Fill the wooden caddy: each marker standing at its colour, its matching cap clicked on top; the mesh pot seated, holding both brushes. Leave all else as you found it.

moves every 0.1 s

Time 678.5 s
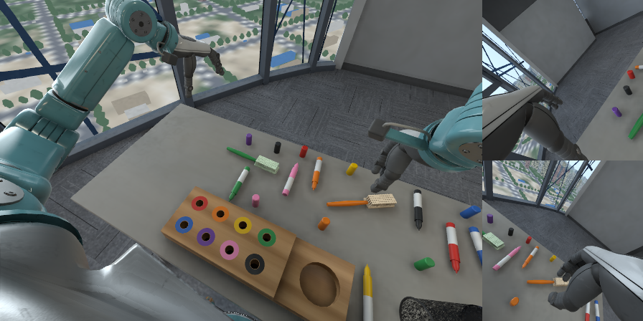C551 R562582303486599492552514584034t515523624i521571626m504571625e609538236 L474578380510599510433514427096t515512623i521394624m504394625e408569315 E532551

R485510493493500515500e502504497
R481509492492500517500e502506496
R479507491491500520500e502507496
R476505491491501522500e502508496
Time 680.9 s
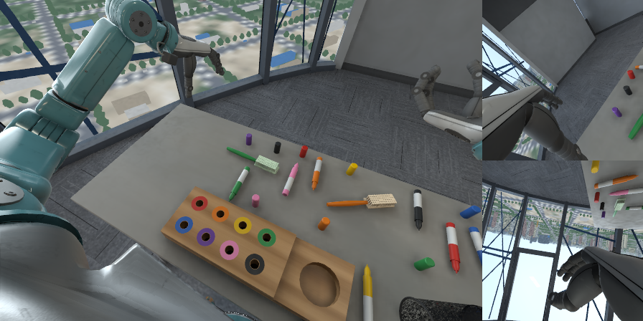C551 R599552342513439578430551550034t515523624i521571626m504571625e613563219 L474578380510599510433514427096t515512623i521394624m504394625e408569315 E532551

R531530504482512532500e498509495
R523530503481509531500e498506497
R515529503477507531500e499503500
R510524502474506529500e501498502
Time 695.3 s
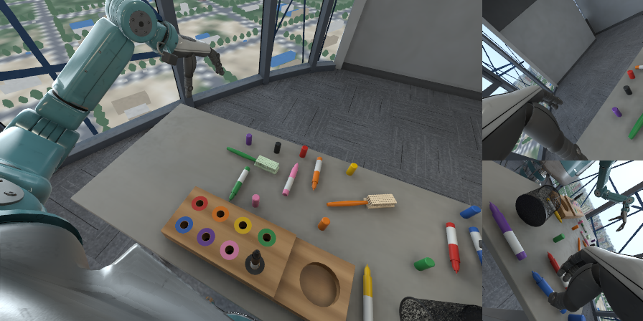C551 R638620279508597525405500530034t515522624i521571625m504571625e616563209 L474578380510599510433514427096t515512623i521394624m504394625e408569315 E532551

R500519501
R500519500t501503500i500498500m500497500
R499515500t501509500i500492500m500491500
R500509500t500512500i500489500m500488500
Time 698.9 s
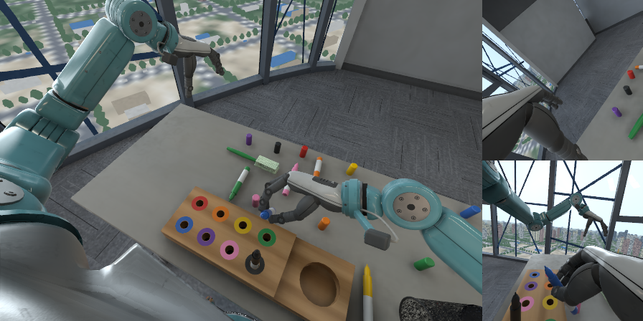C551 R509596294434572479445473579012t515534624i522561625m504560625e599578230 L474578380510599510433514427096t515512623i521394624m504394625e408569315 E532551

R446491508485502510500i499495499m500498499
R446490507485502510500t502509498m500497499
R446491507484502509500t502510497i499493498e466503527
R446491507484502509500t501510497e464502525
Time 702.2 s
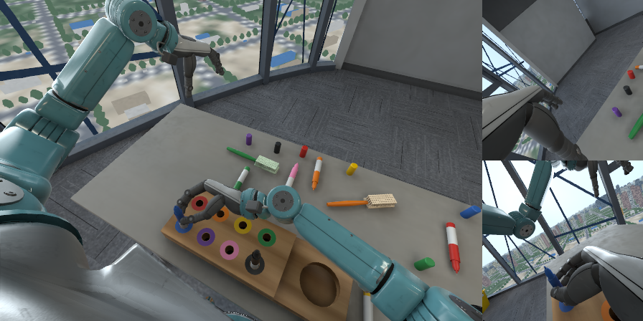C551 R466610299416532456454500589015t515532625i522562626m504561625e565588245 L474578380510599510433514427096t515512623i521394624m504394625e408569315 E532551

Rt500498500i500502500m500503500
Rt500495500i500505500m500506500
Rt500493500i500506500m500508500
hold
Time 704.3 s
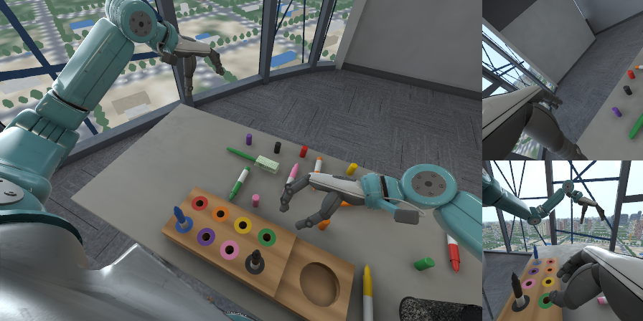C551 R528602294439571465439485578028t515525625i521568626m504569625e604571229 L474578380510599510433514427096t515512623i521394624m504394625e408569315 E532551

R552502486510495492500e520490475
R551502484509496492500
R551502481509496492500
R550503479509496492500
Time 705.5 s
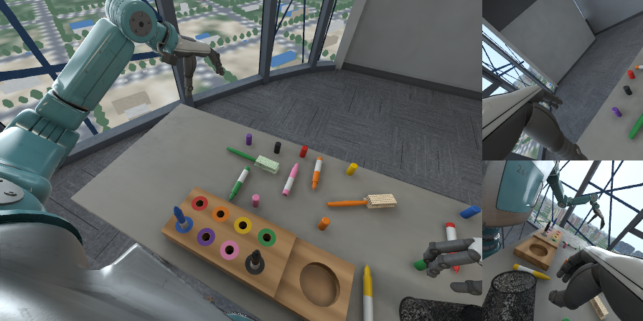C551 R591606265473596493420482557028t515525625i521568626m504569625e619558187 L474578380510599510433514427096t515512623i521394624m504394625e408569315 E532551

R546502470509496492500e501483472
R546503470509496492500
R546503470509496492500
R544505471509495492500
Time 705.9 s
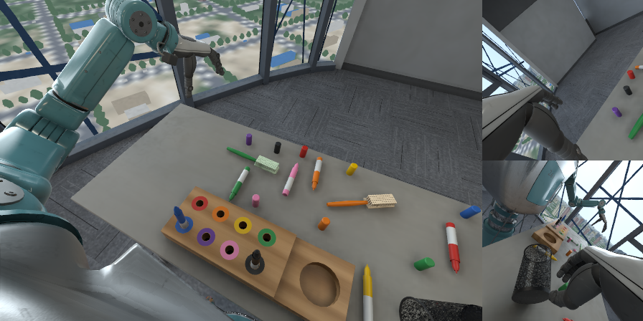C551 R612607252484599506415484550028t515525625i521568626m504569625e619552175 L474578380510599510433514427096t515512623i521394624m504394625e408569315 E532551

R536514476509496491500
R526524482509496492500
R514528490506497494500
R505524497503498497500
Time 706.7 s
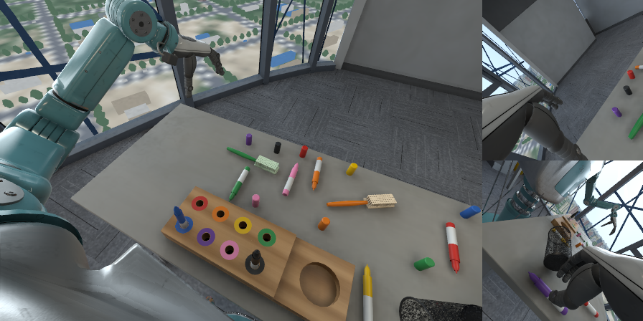C551 R624619245495598518411488543028t515525625i521568626m504569625e618552170 L474578380510599510433514427096t515512623i521394624m504394625e408569315 E532551

R500508500500501500500
R499516501
R499520500500501500500
R499519500t500503500i500496500m500497500
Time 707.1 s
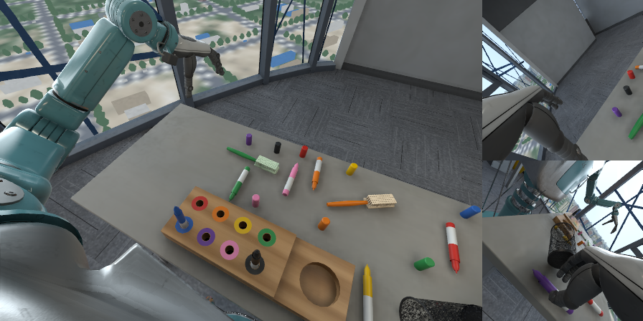C551 R623624245495598518411488544028t515525625i521568626m504569625e617554171 L474578380510599510433514427096t515512623i521394624m504394625e408569315 E532551

R500514500t500506500i500494500m500492500
R500509500i500494500m500495500
R500504500t500505500i500494500m500495500
R500502500t500505500m500496500
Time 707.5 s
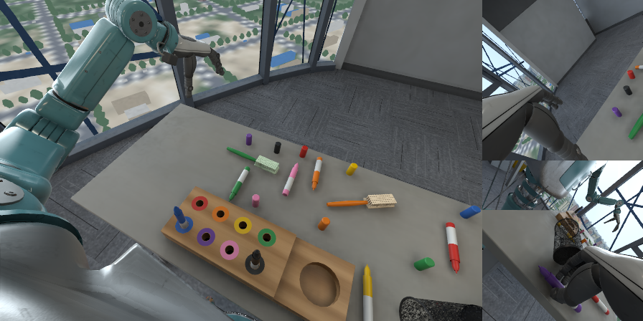C551 R623628245496598518411488544016t515531625i521561626m504562625e617556172 L474578380510599510433514427096t515512623i521394624m504394625e408569315 E532551

R500502500t500503499i500497499m500499499
Rt501507498i500495498m500499499
Rt501511496i500493497m500498498
Ri500493497m500497499
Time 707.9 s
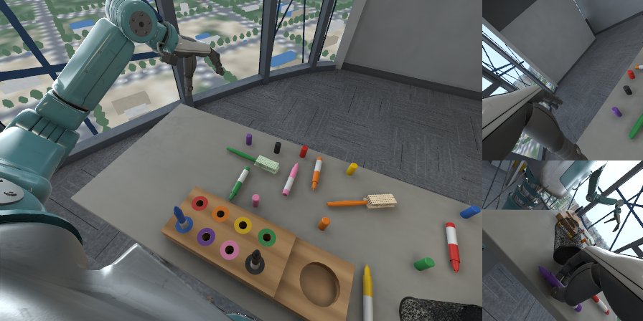C551 R624629245496598518411488544013t515533624i521560625m504561625e617556172 L474578380510599510433514427096t515512623i521394624m504394625e408569315 E532551

R500499500t501511497i500492498m500496499
R500488500499500501500
R500474501498501502500t501509498i499493498m500497499
R500460501495502505500t501507498i499494498m500498499
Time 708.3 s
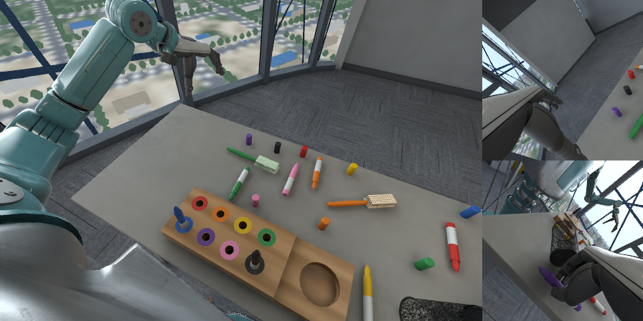C551 R623624245495598517412488545012t515533624i521560626m504560625e617554172 L474578380510599510433514427096t515512623i521394624m504394625e408569315 E532551

R498453503491503508500e504486504
R487457511488504510500t501508498
R473467519487504511500t501510497
R462482525487504511500t501508498
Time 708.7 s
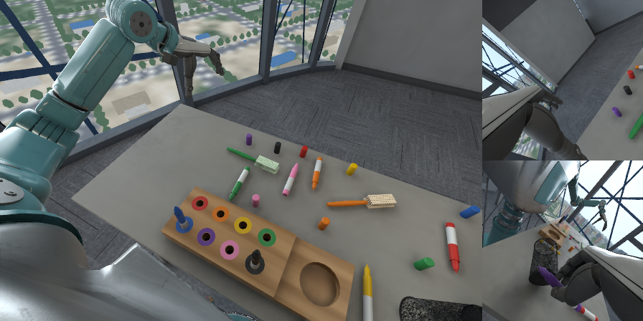C551 R617606249482598502416484552012t515533624i521559625m504560625e619551176 L474578380510599510433514427096t515512623i521394624m504394625e408569315 E532551

R456492528488504511500
R453498529489504511500t501509497
R452499529489505510500t501508498
R452498530489505510500e499512528
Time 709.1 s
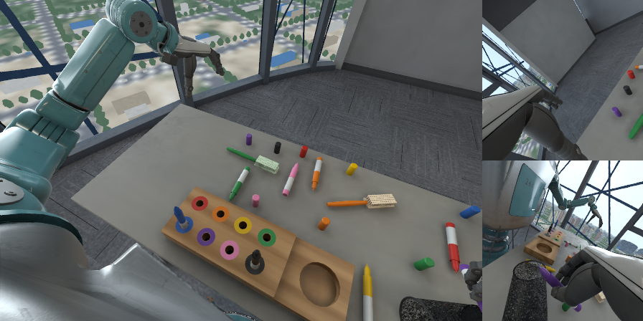C551 R597604260467593487422481560012t515533624i521560625m504560625e620557186 L474578380510599510433514427096t515512623i521394624m504394625e408569315 E532551

R453498529489504510500e498511532
R454498529489504510500e496512533
R453499529489504510500e494513533
R452499527489504511500e492513532
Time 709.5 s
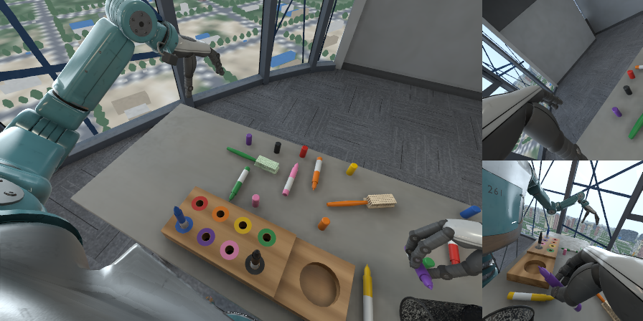C551 R577603272453584474428481567012t515533624i521560625m504560625e618562200 L474578380510599510433514427096t515512623i521394624m504394625e408569315 E532551

R451498526489505511500
R451498523489505510500t501509498
R450500520489504510500t501508498
R449500518489504510500t502509497i500493498
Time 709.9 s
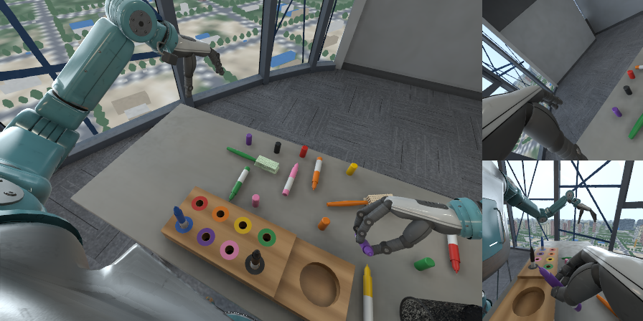C551 R555602282439571464436483574012t515533624i521560625m504560625e613568213 L474578380510599510433514427096t515512623i521394624m504394625e408569315 E532551

R447499516488504510500t501507498i500495498e485512524
R447499513488504510500t501509498i499494498e484512522
R447499511489505510500t501510497i499493497m501497499e482514519
R446499508489505510500t502511497i499492498e481515517
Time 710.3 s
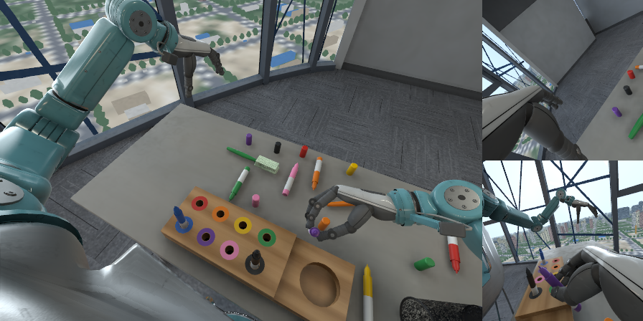C551 R532601287428554457442488581012t515533624i521560625m504560625e606574223 L474578380510599510433514427096t515512623i521394624m504394625e408569315 E532551

R445499506489504510500t501510497i500493498e480515516
R446499505489504510500t501511497i500492498m500497499e478516516
R446499505489505510500i500492497e476516515
R446499504489505510500e474516514
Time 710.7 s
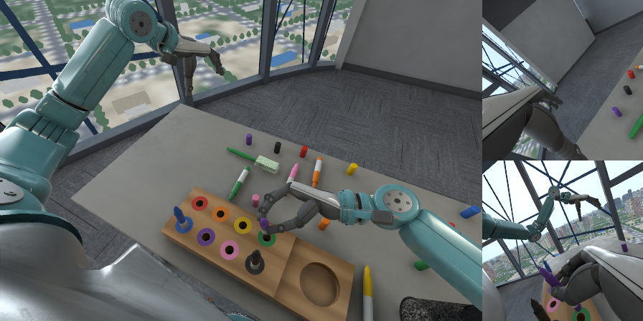C551 R508599290418535454449494586012t515533624i521560626m504560625e596580230 L474578380510599510433514427096t515512623i521394624m504394625e408569315 E532551

R446500504489504510500e471517514
R447499504491504508500e470515515
R451500504493503506500e472511514
R464504503
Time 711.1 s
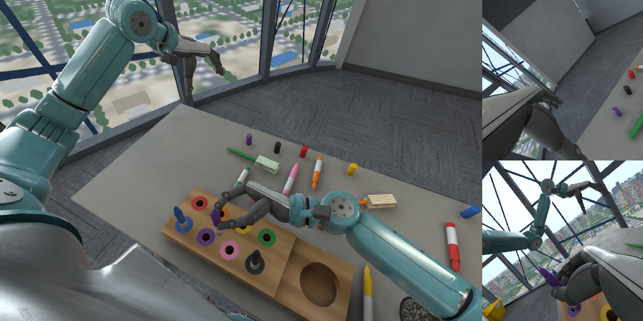C551 R486598292413518454453500588012t515533624i521559625m504560625e584586237 L474578380510599510433514427096t515512623i521394624m504394625e408569315 E532551

R479509502499501501500
R491508501
hold
hold
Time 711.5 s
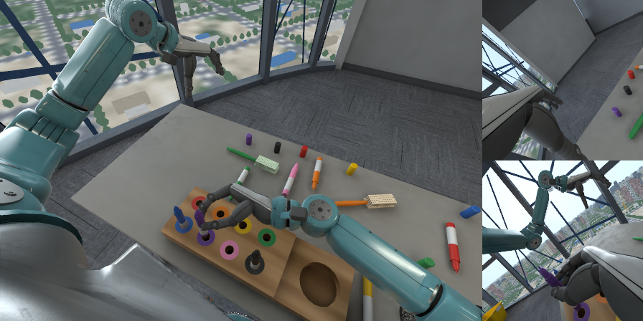C551 R480601292412516455454500589012t515533624i521559625m504560625e579588238 L474578380510599510433514427096t515512623i521394624m504394625e408569315 E532551

hold
R501503500496500497500
R501505499492500495500t502511497
R501505499493500496500
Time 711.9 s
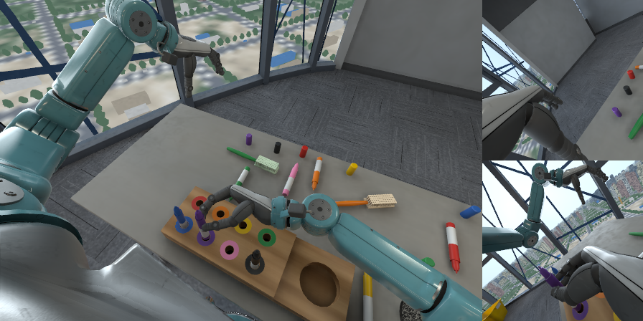C551 R480602292413517454454508589012t515533624i521559625m504560625e581586239 L474578380510599510433514427096t515512623i521394624m504394625e408569315 E532551

R500505499
R500507500
R500509500
hold
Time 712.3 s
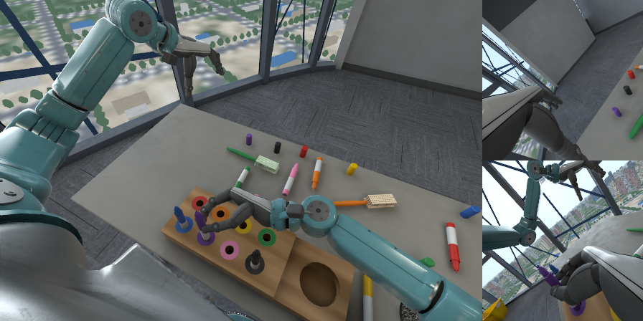C551 R480605292413517453454510588011t518533624i522559625m504560625e580587239 L474578380510599510433514427096t515512623i521394624m504394625e408569315 E532551

hold
hold
hold
R500495500
R500489500t498510497
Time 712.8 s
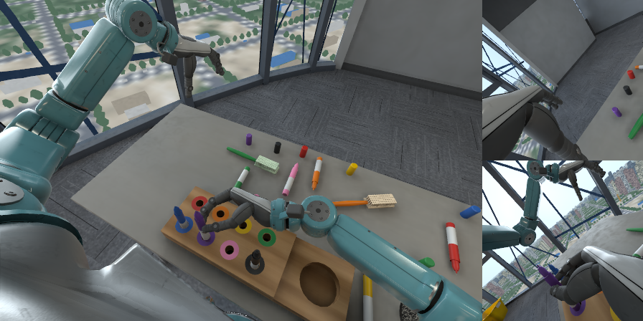C551 R480604292413517453454510588011t517533624i521559625m504560625e580587239 L474578380510599510433514427096t515512623i521394624m504394625e408569315 E532551

R500489500
hold
hold
hold
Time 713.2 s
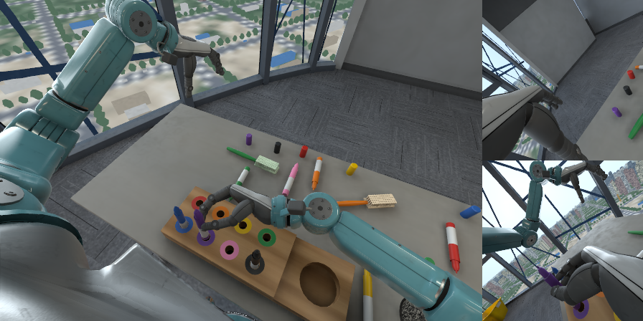C551 R480602292413517453454510588011t516533624i521559625m504560625e581585240 L474578380510599510433514427096t515512623i521394624m504394625e408569315 E532551

R500502500502500501500
R500504500503500502500m500496498
R500505500
R500505500
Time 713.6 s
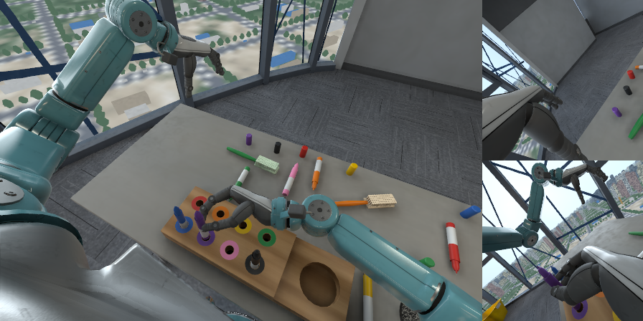C551 R480603292413517454454507589011t516533624i521559625m504560625e580587239 L474578380510599510433514427096t515512623i521394624m504394625e408569315 E532551

R500507501
R500508500
R500506500
hold
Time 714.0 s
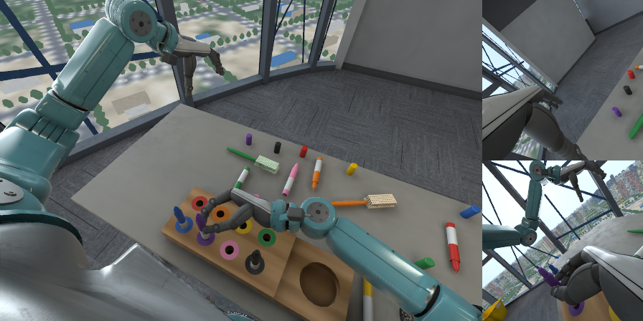C551 R480606292413517454454507589011t516533624i521559625m504560625e579589238 L474578380510599510433514427096t515512623i521394624m504394625e408569315 E532551

hold
hold
R500507500
R500514500
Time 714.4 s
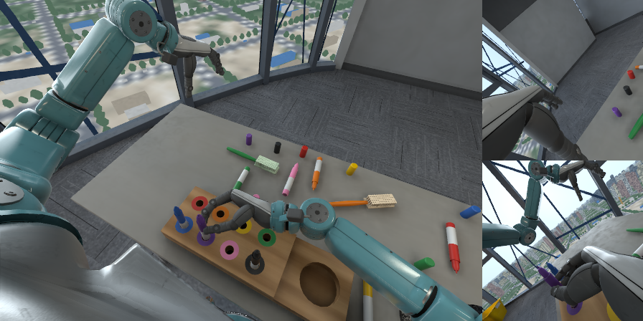C551 R480608292413517454454507589011t516533624i521559625m504560625e578589238 L474578380510599510433514427096t515512623i521394624m504394625e408569315 E532551

R500515499
R500513500t499507498i499495499m500497499
R500509500t500502499i500498499m500499499
R500504500t500499500i500501500m500501500
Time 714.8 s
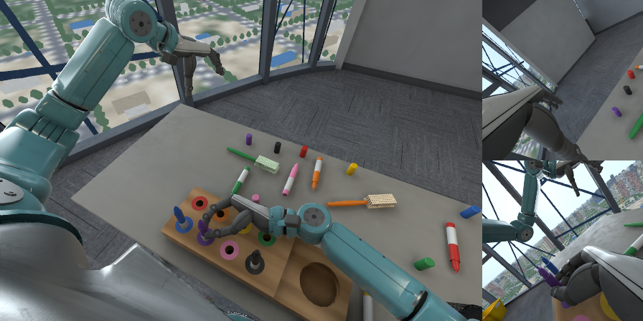C551 R480612292413517454454507589013t516532624i521559625m504560624e575592236 L474578380510599510433514427096t515512623i521394624m504394625e408569315 E532551

Rt500499500m500502500
Rt500499500i500502500m500502500
Rt500498500i500503500m500503500
Rt500495500i500506500m500506500
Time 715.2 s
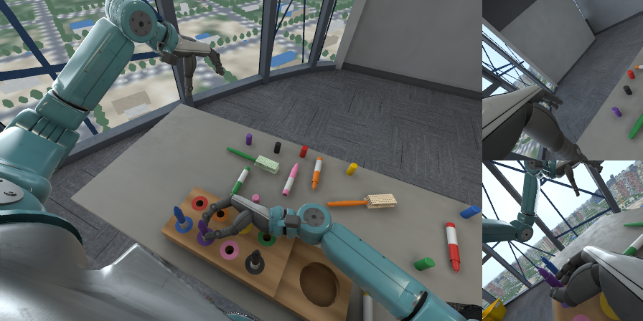C551 R480612292413517454454507589018t516530624i521563625m504563625e575592236 L474578380510599510433514427096t515512623i521394624m504394625e408569315 E532551

Rt500493500i500508500m500507501
Rt499494500
Rt499497500
Rm500501500
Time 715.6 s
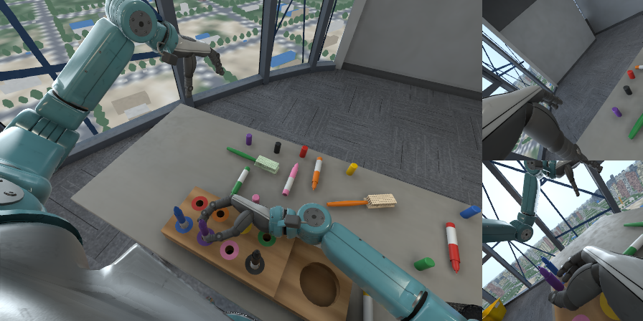C551 R480612292413517454454507589030t515524624i521570625m504569625e575592236 L474578380510599510433514427096t515512623i521394624m504394625e408569315 E532551

hold
hold
R509492503501499499500t500498500i500502500m500502500e509492504
R520485505503499498500e518485505
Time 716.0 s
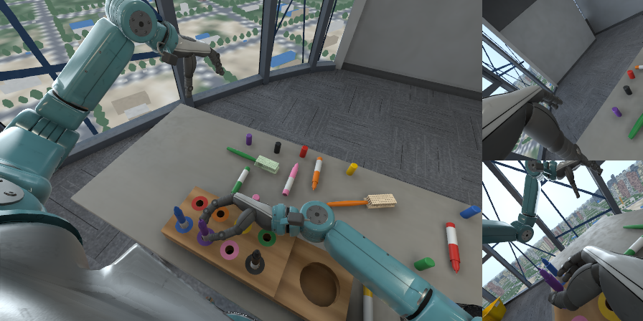C551 R483610293413518453454506588033t515523624i521571625m504571625e577591237 L474578380510599510433514427096t515512623i521394624m504394625e408569315 E532551

R534487503507497494500i500501500e527482501
R544493499511495490500e531482496
R550498498513494488500e532481493
R552500497513494488500e530480491
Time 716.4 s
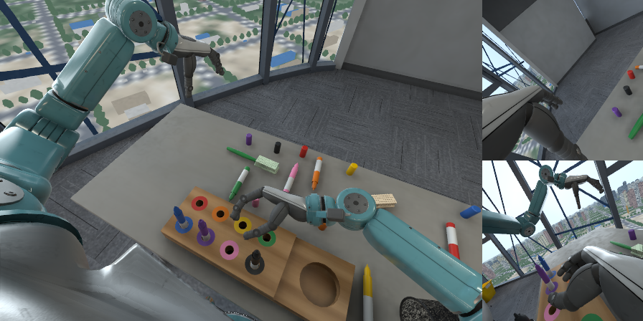C551 R502609293421538453448499586034t515522624i521571625m504571625e589583236 L474578380510599510433514427096t515512623i521394624m504394625e408569315 E532551

R552500496513494488500
R552500496514494487500
R552501496514494487500
R551502496513493488500
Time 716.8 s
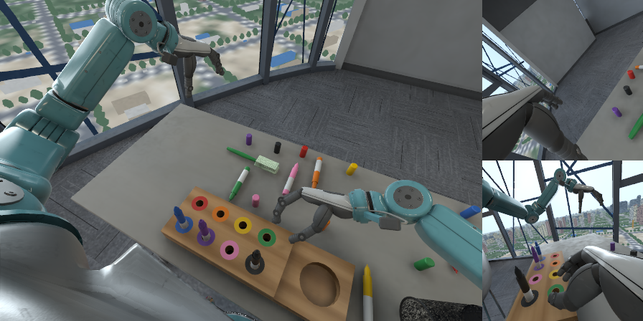C551 R525610291434561457441493580034t515522624i521571625m504571625e601575230 L474578380510599510433514427096t515512623i521394624m504394625e408569315 E532551

R551501496513493488500e520482487
R551501495513494487500
R551501495514494487500
R551502495514494488500
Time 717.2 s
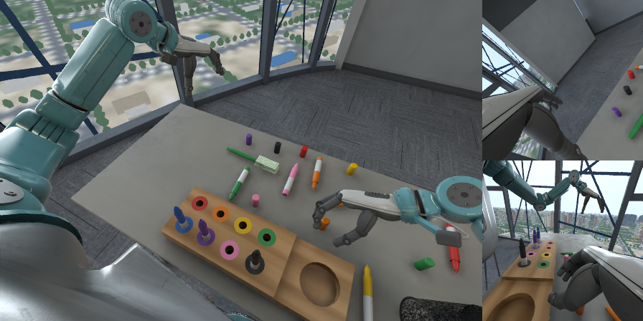C551 R547611289450580466432489573034t515522624i521571625m504571625e609569223 L474578380510599510433514427096t515512623i521394624m504394625e408569315 E532551

R551502496513494488500
R551502495513494487500e513486484
R551502495513494487500e513485483
R551503494513494487500
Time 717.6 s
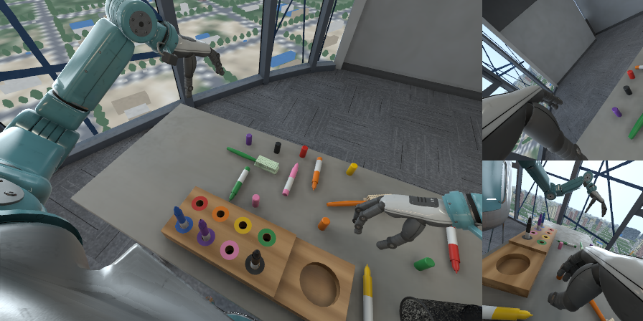C551 R570613287469593479424489564034t515522624i521571625m504571625e614563216 L474578380510599510433514427096t515512623i521394624m504394625e408569315 E532551

R551503495513494487500
R551503495514494487500
R551503494514494487500
R551503494513494487500
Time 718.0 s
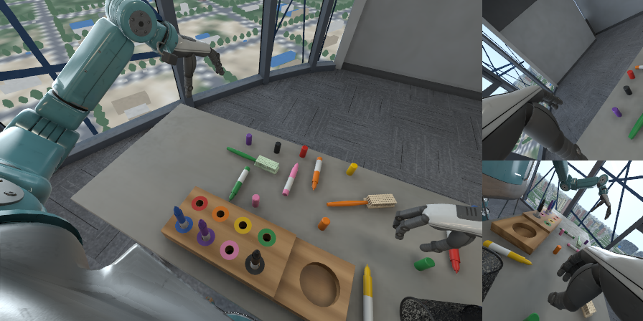C551 R592614286488599497417492555034t515522624i521571625m504571625e618560207 L474578380510599510433514427096t515512623i521394624m504394625e408569315 E532551

R551503495513494487500e505492484
R551504495513494488500
R549503495513495488500
R545504494512495489500
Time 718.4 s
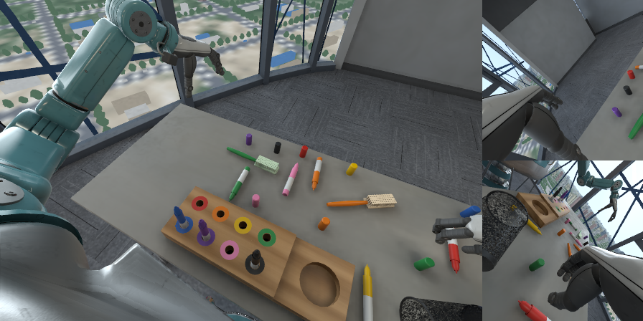C551 R614615284505599516412497547034t515522624i521571625m504571625e619558201 L474578380510599510433514427096t515512623i521394624m504394625e408569315 E532551

R533509496509496491500
R520512498506498494500
R509509499
hold
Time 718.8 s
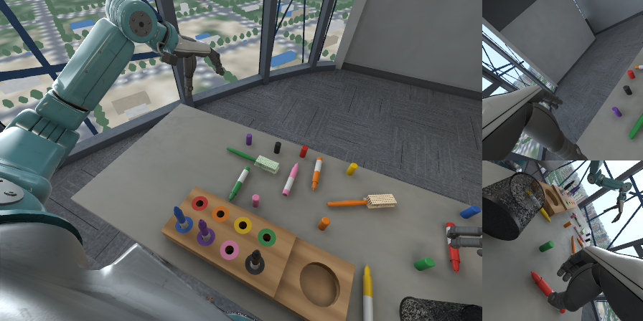C551 R622619283511597523410500545034t515522624i521571625m504571625e619560198 L474578380510599510433514427096t515512623i521394624m504394625e408569315 E532551

hold
hold
R500508500500499500500
R500515500
R500520500
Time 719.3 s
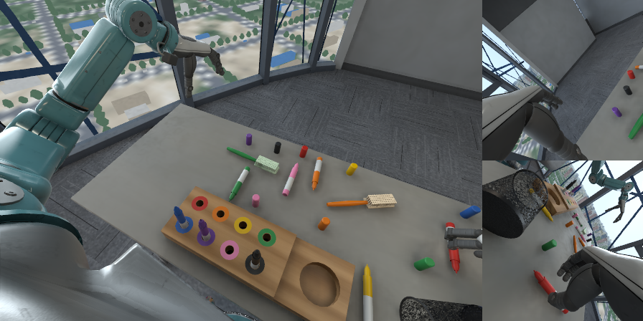C551 R622622283511597523410500544034t515522624i521571625m504571625e618561199 L474578380510599510433514427096t515512623i521394624m504394625e408569315 E532551

R500519500t500503500i500497500m500497500
R500514500t500509500i500492500m500491500
R499509500t500512500i500488500m500488500
R500505500t500503499i500498499m500499499
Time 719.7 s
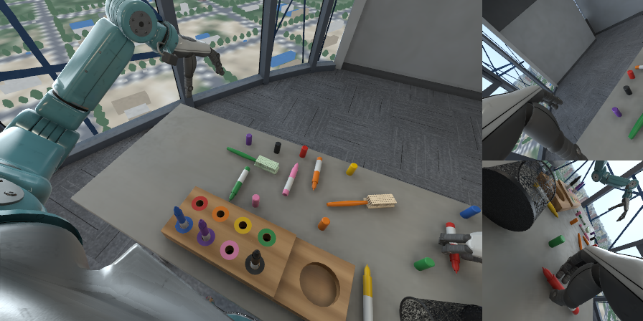C551 R622628283511597524410500544019t515530625i521564626m504563626e617564200 L474578380510599510433514427096t515512623i521394624m504394625e408569315 E532551

Rt500507498i499496499m500498499
R500501500t500504500i500496500m500496500
Rt500501501i500497501m500496501
R500501500t500498500i500501500m500501500
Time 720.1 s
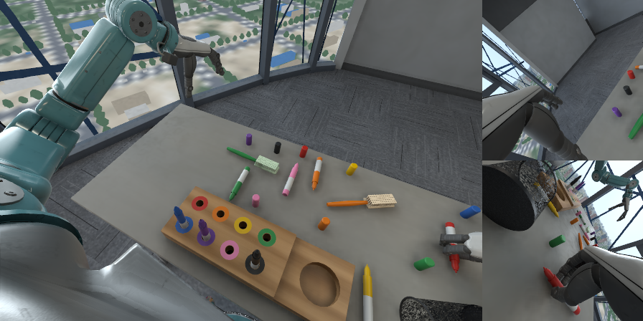C551 R622629284511597524410500544014t515532625i521561626m504560626e617564201 L474578380510599510433514427096t515512623i521394624m504394625e408569315 E532551

Rt501504498i500499499m500501499
R500500500t501510497i500496498m500500499
R498490500498501501500t501511497i500494498m500497499e503492500
R495479500496502503500t501509498
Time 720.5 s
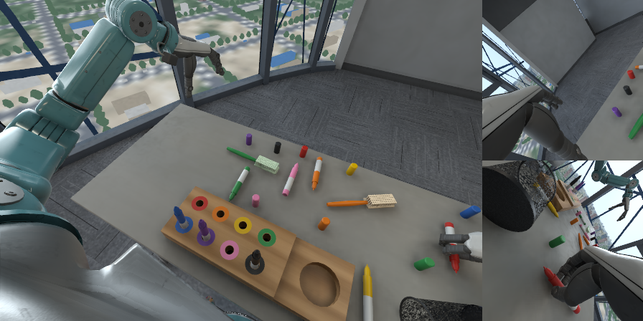C551 R622627283511597522410500544012t515534623i521561625m504562625e618563200 L474578380510599510433514427096t515512623i521394624m504394625e408569315 E532551

R488476502493503507500i499493498m500496499
R480482502489504511500
R475486503487505512500t501509497
R474488503487506512500
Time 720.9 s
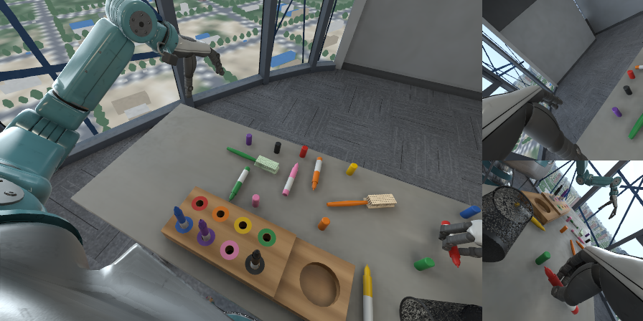C551 R614619283499600508413495550012t515534624i521561625m504560625e618560204 L474578380510599510433514427096t515512623i521394624m504394625e408569315 E532551

R474489503487506513500
R474490502487506513500
R474490502487506512500
R474489502487506512500
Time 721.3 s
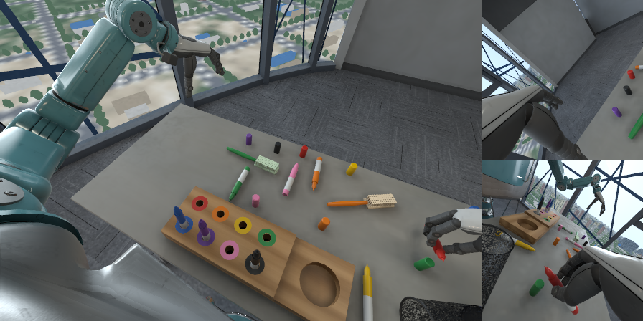C551 R602615284481598490420490559012t515534624i521561625m504560625e617560209 L474578380510599510433514427096t515512623i521394624m504394625e408569315 E532551

R474489502487505513500e497499512
R474490502487505513500
R474490502487506513500
R474490502487506512500
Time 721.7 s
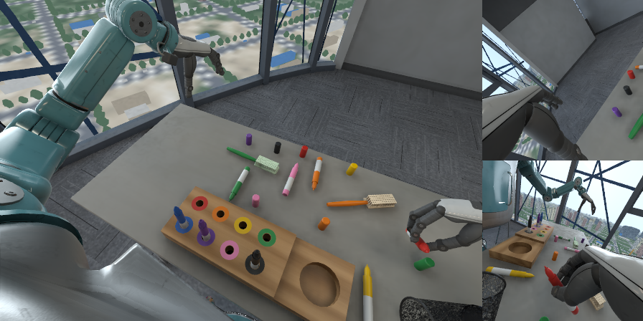C551 R590610284461589474427488567012t515534624i521561625m504560625e616561214 L474578380510599510433514427096t515512623i521394624m504394625e408569315 E532551

R474490502487506512500
R474491501487506513500
R474491501487506513500
R474491501487505513500
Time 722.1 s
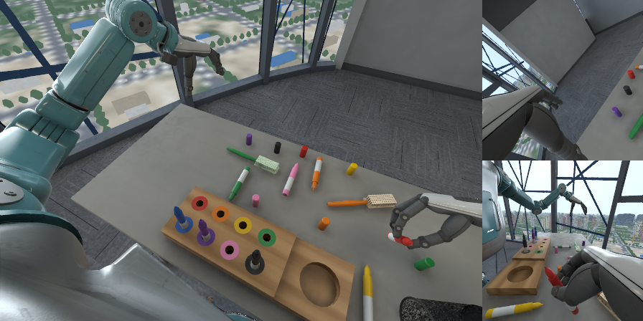C551 R578605284444574462435489576012t515534624i521561625m504560625e614563217 L474578380510599510433514427096t515512623i521394624m504394625e408569315 E532551

R474491501487505512500e497504503
R474491501487506512500e498504501
R474491501488506513500e498506500
R474492500488506513500e497508499
